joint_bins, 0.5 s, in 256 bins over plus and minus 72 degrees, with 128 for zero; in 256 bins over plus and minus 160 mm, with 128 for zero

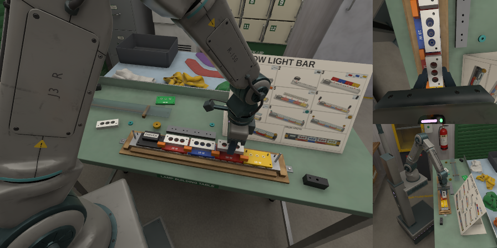R joints 69 28 -19 113 13 41 -146, 105 -459 65, 0 0 -100, 77 -64 1, 35. Torso joints 497. Base. Camera -132 -162 509, 62 -35 -71, -48 -88 1

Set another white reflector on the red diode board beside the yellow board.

126 129 125 128 130 128 126 56 127 128 128 128
